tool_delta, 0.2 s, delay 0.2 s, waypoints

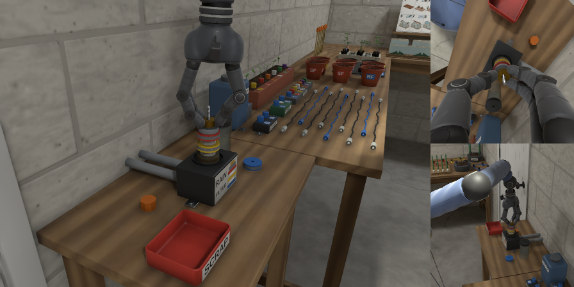R -7 225 612, -5 100 1, -100 -5 3, 17, tips 0 -20 176, 15 19 178, -15 19 177. Camera 398, 1 42 91, 100 -2 0

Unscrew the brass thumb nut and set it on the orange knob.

R498501499500504411485t500510497i500493498m500494498
